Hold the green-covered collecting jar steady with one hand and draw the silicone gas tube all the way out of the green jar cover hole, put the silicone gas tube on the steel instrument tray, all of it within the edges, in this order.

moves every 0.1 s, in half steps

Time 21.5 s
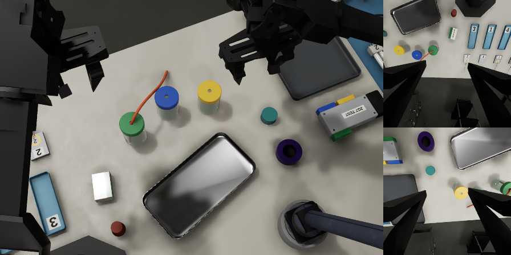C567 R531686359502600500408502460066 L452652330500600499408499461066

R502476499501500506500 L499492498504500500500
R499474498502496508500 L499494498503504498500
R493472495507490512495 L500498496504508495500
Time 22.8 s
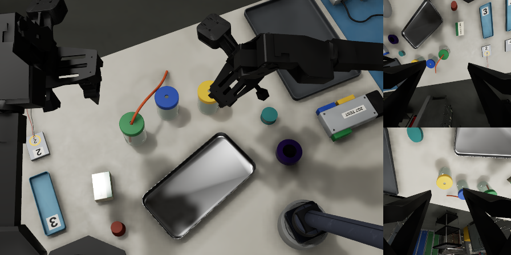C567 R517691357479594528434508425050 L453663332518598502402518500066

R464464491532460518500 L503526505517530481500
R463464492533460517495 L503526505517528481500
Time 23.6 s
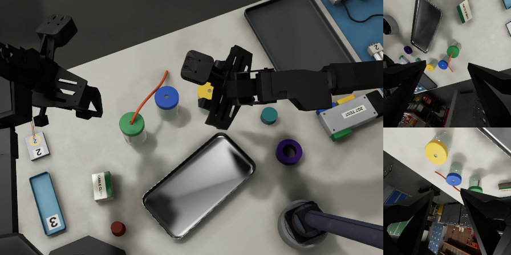C567 R505694357456578545469534411042 L453676334538592508412533535066

R460496512537460504500 L507538508525524483500
R460506507538460501500 L508540509527522482500
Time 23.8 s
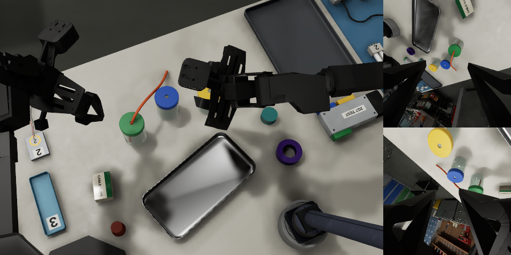C567 R503694358453575547476540412037 L454679335541590510416534541066

R460512503538460501500 L509544511528522484500
R461512500537460499496 L507548512528520484500
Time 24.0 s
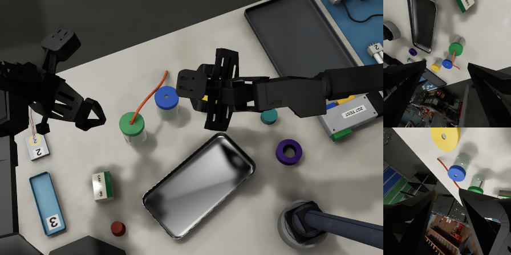C567 R499697359447569549488551415037 L454684335547587513422535551066

R460506495537460499500 L507552512529520486500
R461502493535460500497 L507554512529520486500
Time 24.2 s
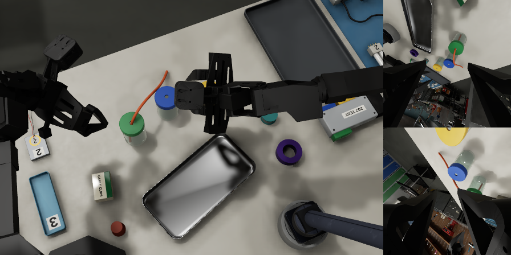C567 R496699359442565550497559419033 L455688336551584516426534559066

R463500489536460502500 L506556515530518487500
R463500485536460502500 L507556517532518488500
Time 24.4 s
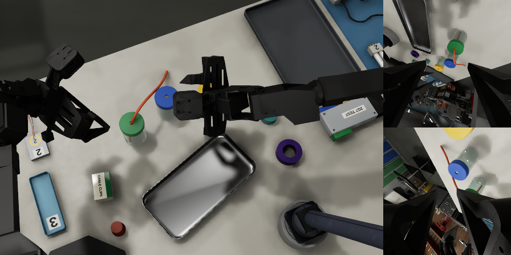C567 R493700359438561549505566425030 L455693337555581519431531566066

R464500482535460500500 L507558519532516491500
R462500478537458499496 L507560519533516492500
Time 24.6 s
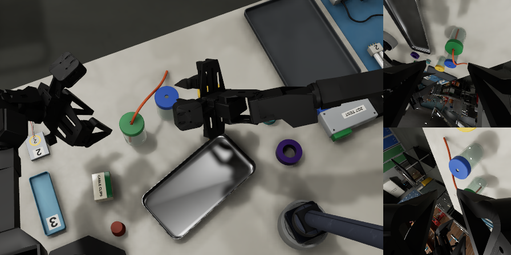C567 R491701358433556548513573433030 L456697338558578523436527572066

R461500474535458500500 L508562518532514495500
R462500471535458500497 L512562516530514496500
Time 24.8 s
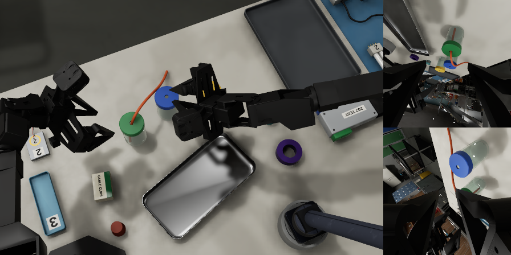C567 R488703357428553545521579442026 L457703339561575526440521578066

R463500476535460500500 L513562513530516499500
R462502483535462500500 L514562512529516502500
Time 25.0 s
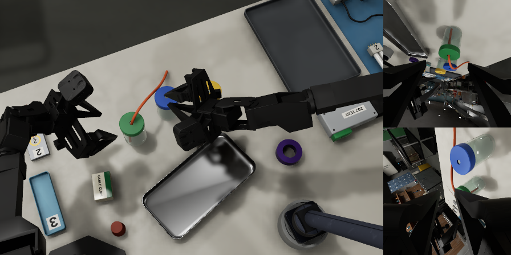C567 R486704355425550543526582449023 L457707340562573529443516581066

R467502491532466502500 L515554510525514504500
R474498499526474501500 L514544508521510504500
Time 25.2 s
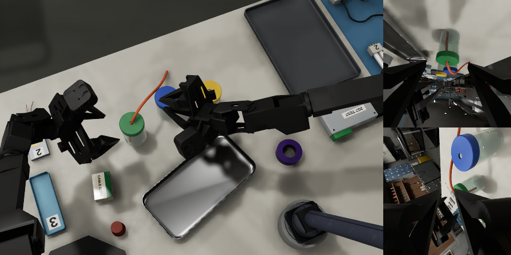C567 R483706353420546538532587463023 L458713341562571532448508585066

R483492507518482503500 L512528505514508504500
R490486511 L507514505
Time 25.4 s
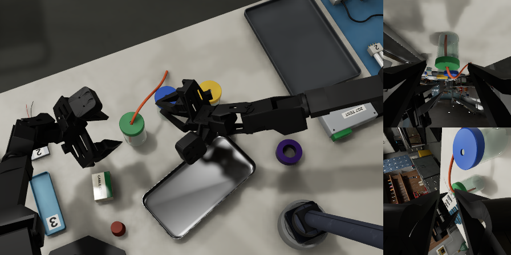C567 R481707352418544536535589470023 L459716341562571533450503587066

hold
hold
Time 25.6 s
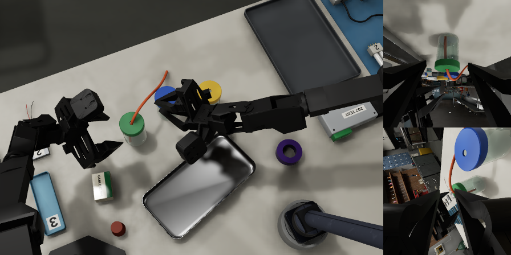C567 R481707353417544535535589471023 L459717341562571533451502587066

R495482507502500503500 L504498502
R489482509503500505500 L510506506
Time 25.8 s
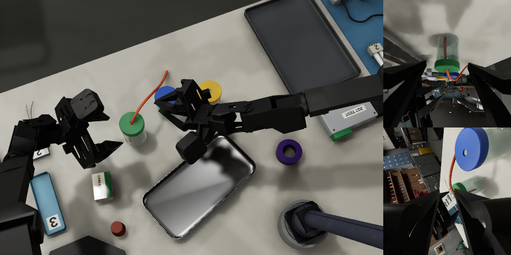C567 R481707353417543535535589472023 L459717341562571533451502587066

R482484513505502509500 L517516513502502499500
R468482516508502514500 L530530524502504499500
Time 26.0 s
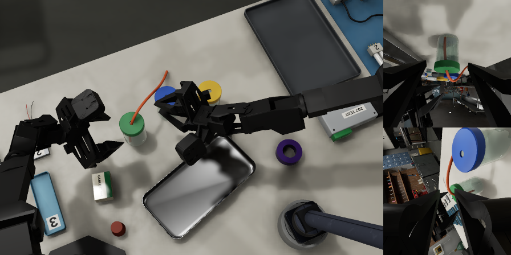C567 R480709353417543535535590473023 L460718342562571533451502587066

R458480523510504517500 L540538532504504500500
R454484525510504517500 L545542536
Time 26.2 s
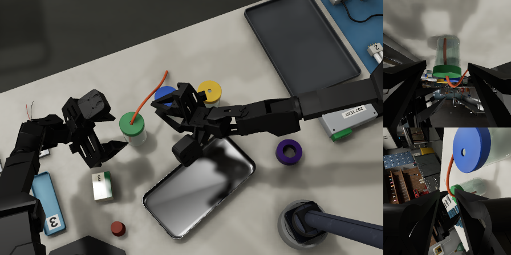C567 R478710353416540537533591475023 L463722343563571532452503588066

R456484528507504517500 L546540538
R458484527 L539534535
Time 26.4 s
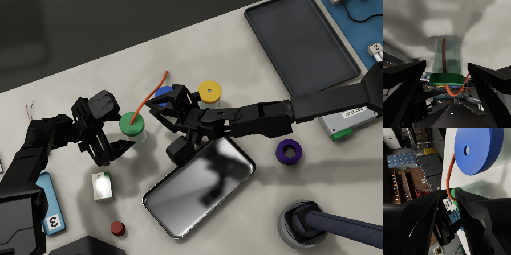C567 R475711354416538538531592477023 L465725345563571532452502588066

R461480525501502513477 L532526530504500500474
R468478521 L520512523
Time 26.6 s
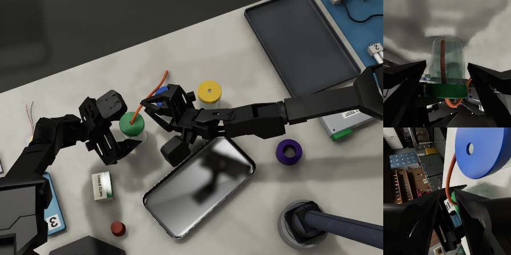C567 R472713356415536539529593478022 L468728347563571532453502588066

R475474517
L506494515
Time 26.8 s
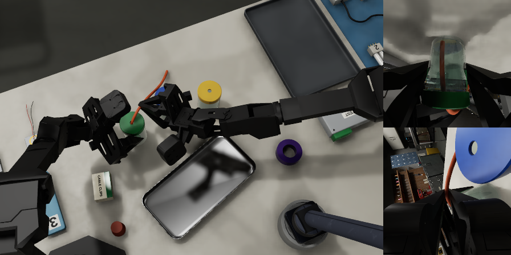C567 R470714357415535539528593477004 L470730348563571532452502588052

hold
hold
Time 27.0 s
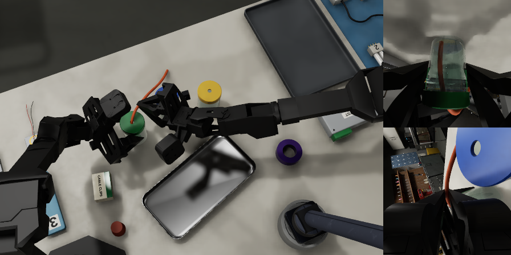C567 R469715358415535539528593477004 L470730348563571533452502588052

hold
R494444506501500509500
R496422509502502511500
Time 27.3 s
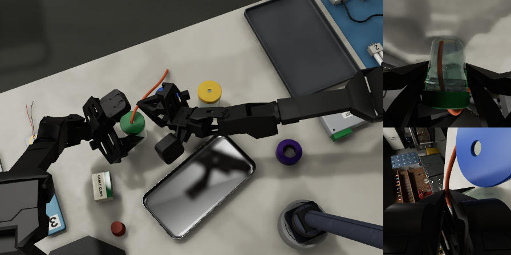C567 R469715358415535539528593477004 L470730348563571533452502588052

R498394513501502513500
R502364515500502516500
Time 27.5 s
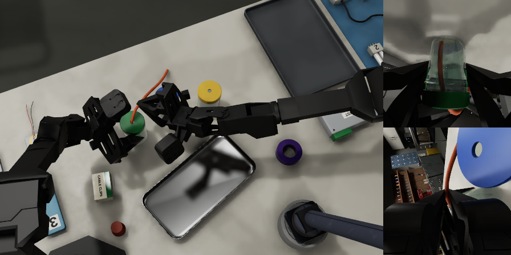C567 R469715358415535539529593478004 L470730348563571533452502588052

R503338517
R508324521
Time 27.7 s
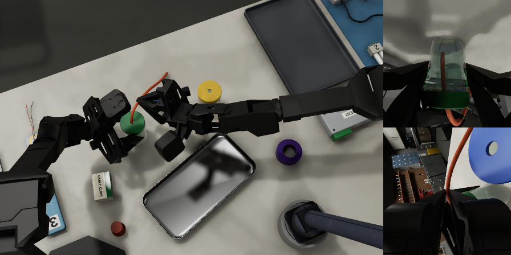C567 R470709358415534539528594478004 L470730348563571533452502588052

R512328528
R516330532
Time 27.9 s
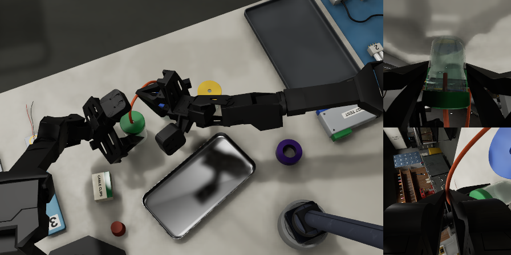C567 R470702359415534539528594478004 L470730348563571533452502588052

R518334534
R519346533
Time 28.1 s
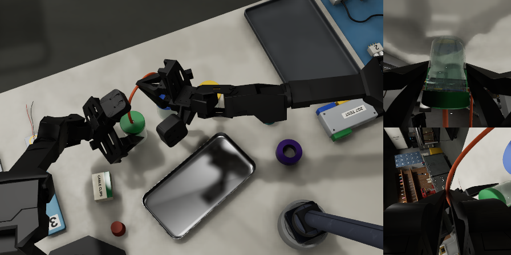C567 R471695361415534539527594478004 L470730348563571533452502588052

R515370526
hold
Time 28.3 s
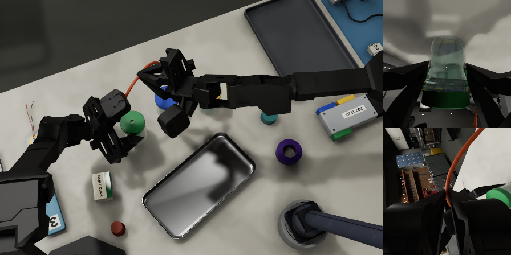C567 R472690363415534540527594478004 L470730348563571533452502588052

hold
R507420508498500513500
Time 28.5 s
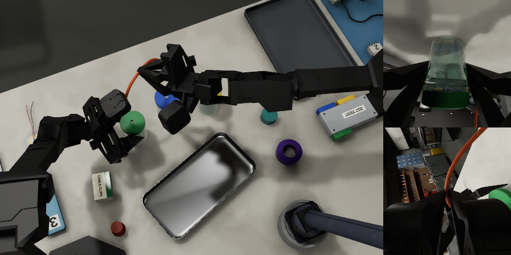C567 R472689363415534540527594477004 L470730348563571533452502588052

hold
hold
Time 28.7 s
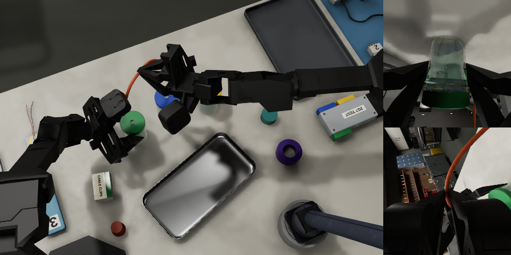C567 R472689363415534539527593477004 L470730348563571533452502588052

R505420509
hold
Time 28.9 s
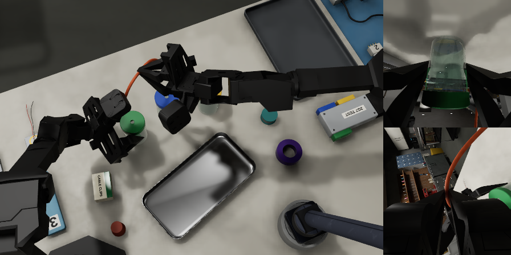C567 R473689363415534539527593477004 L470730348563571533452502588052

hold
hold
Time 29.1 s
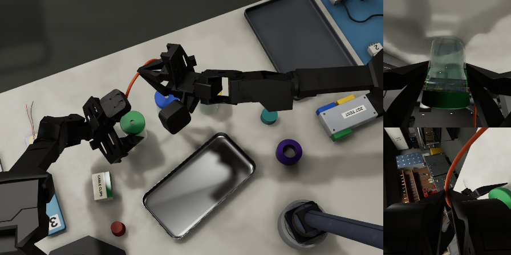C567 R473689363415535539527593477004 L470730348563571533452502588052

hold
hold
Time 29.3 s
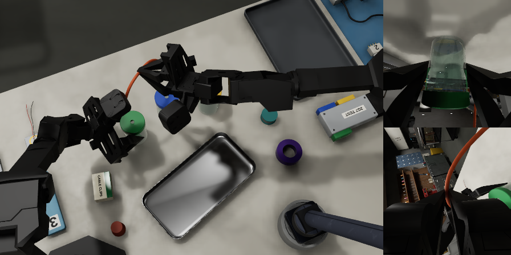C567 R472689363415535539527593477004 L470730348563571533452502588052

hold
hold
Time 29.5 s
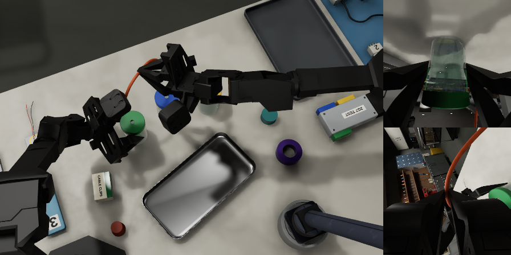C567 R472689363415535539527593477004 L470730348563571533452502588052

hold
hold
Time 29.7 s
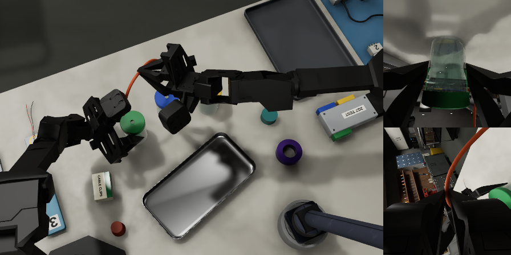C567 R472689363415534539527593477004 L470730348563571533452502588052

L500490507504500500500
hold
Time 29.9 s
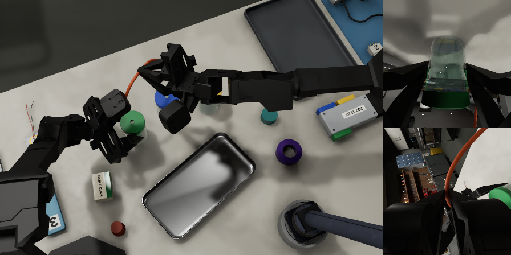C567 R472689363415534539527593477004 L470730348563571533452502588052

hold
hold
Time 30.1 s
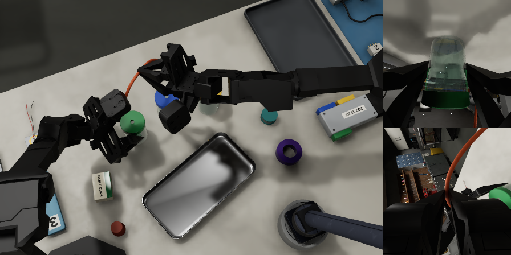C567 R473689363415534539527593477004 L470730348563571533452502588052

R508412498495502515500 L500490507504500500510
R512400486488504514500 L500490507504500500515
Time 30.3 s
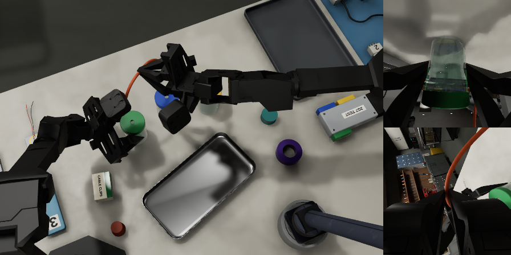C567 R473689363415535539527593476004 L470730348563570533452502588052

R523380475474506515500 L501490509
R534364459464508514500 L501488509
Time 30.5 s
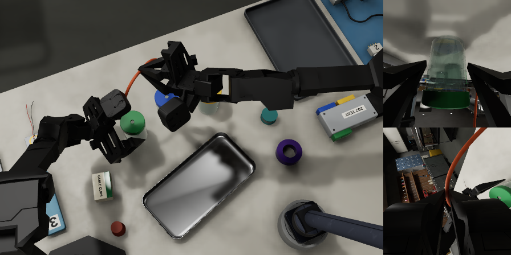C567 R473688363416537540527592471004 L470730348563570533452502588066

R543358442456506512500 L493480504
R552368430452504505500 L483468498
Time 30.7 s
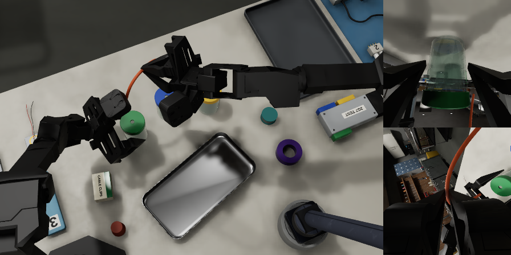C567 R476683361417541538525588461004 L470730348563571533452502588066

R559390423452500498500 L467452491504498500500
R566412419453498491500 L454436485
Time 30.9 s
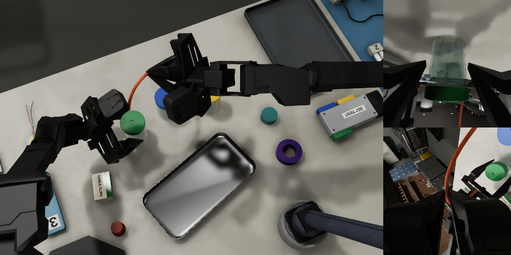C567 R480679356419548534528582449004 L468728347563570532453502588066

R571426416454494485500 L449416484
R575440414455492482500 L450402483506498499500
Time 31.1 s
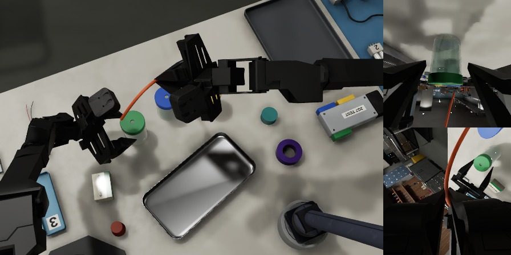C567 R484677350422557527532573440004 L465724346563570533452502587066

R578452415457490479500 L460402487507500500500
R577462418458488476500 L466412494508500502500
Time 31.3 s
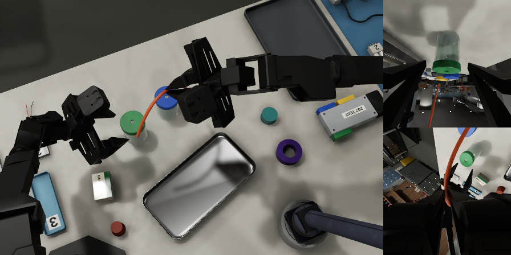C567 R490677344427565519538563433004 L461717344563570533451503587066

R576470420460488475500 L478436499506500503500
R573474423461486474500
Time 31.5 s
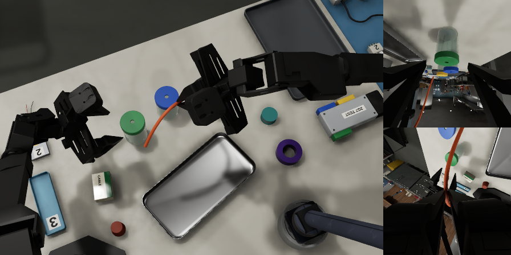C567 R495678338433573510546552428004 L460712343563570533452502587066

R569480425463486473500
R567486424465484472500
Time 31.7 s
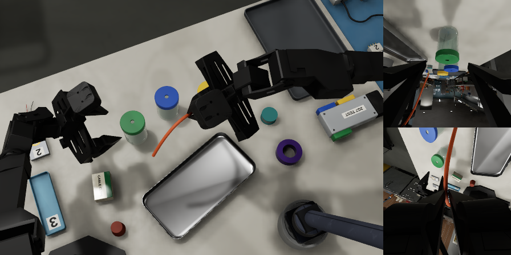C567 R500681333440580501552540424004 L459711342563570533452502588066

R562494424465482472500
R558500424467480471500
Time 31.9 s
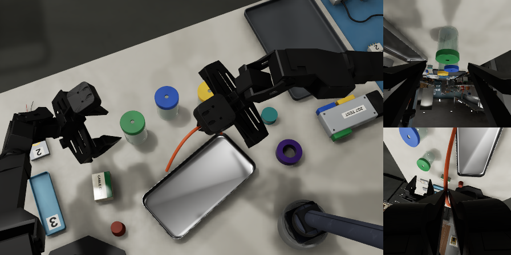C567 R504684328449586491558527423004 L459711342563570533452502588066

R553512425467480471500
R548522428468480470500
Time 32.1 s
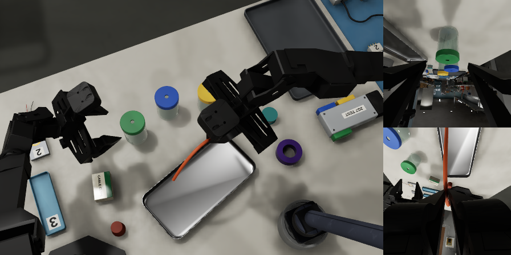C567 R509686323458589482564515425004 L459711342563570533452502588066

R537524437473482474500
R526516450480486482500
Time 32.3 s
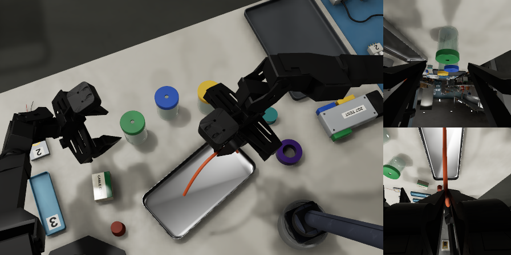C567 R513690318468591473568503427004 L459711342563570533452502588066

R516498468486490492500
R507486480
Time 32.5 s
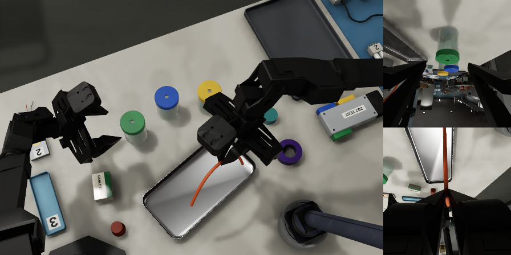C567 R514693315473591469570496429004 L459711342563570533452502588066

hold
hold
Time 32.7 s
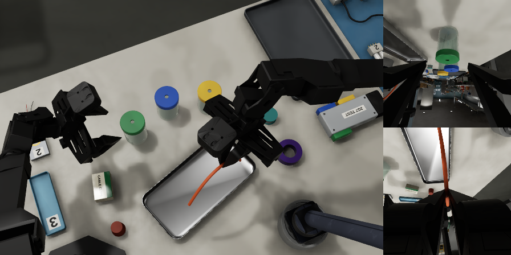C567 R515693315474591467571495429004 L459711342563570533452502588066

hold
hold
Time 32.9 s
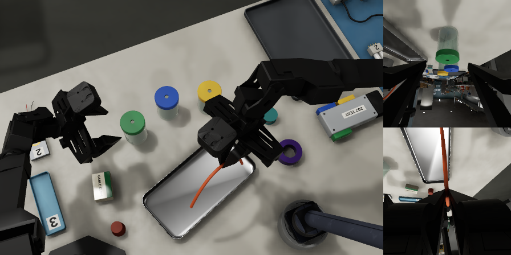C567 R515693314474591467571495429004 L459711342563570533452502588066

hold
hold
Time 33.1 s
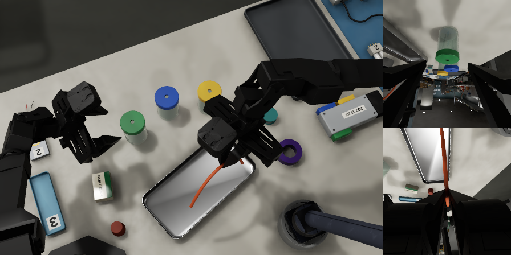C567 R515693314474591467571495429004 L459711342563570533452502588066

hold
hold
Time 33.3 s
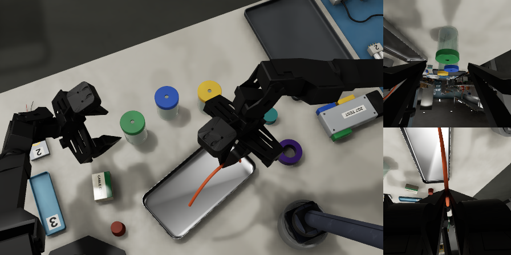C567 R515693314474591467571495429004 L459711342563570533452502588066

R497486495499500503500
R495496496498502501500
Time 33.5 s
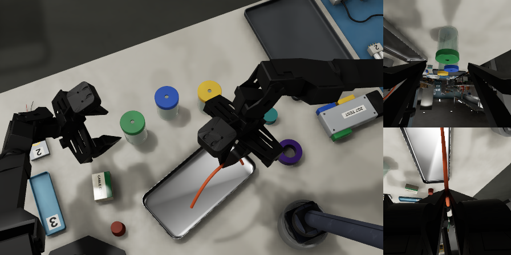C567 R515693314475591467571494429004 L459711342563570533452502588066

R494514497498502497500
R488528500498502497500
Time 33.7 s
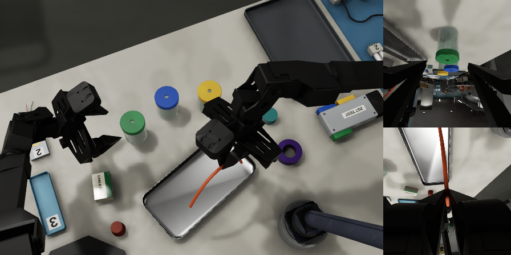C567 R515695314476592468570493429004 L459711342563570533452502588066

R473540505501504502500
R455546510504506511500
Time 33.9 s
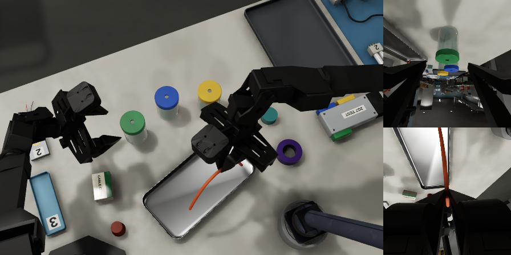C567 R514700314479592468570491429004 L459711342563570533452502588066

R435548520510510522500
R426548527512512528500
